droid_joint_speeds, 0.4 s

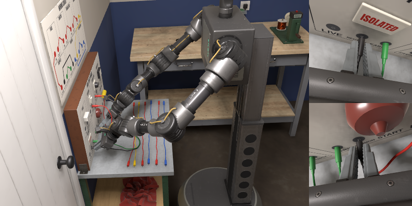R joints 47 2 -73 54 -6 -39 -88, 700 22 73, 71 23 -66, 0 -94 -33, 11. L joints 47 29 -72 71 -16 -34 -87, 700 207 74, 70 -15 -70, -1 -98 21, 11. Torso joints 877. Base. Camera 358 1449 1128, 2 -84 -54, -100 1 -5

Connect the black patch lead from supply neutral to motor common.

[0.03, -0.06, 0.01, -0.16, -0.02, 0.09, -0.01, 1.00, 0.02, -0.05, 0.00, -0.12, 0.00, 0.06, -0.02, 1.00, 0.000, 0.000, 0.000, 0.000]
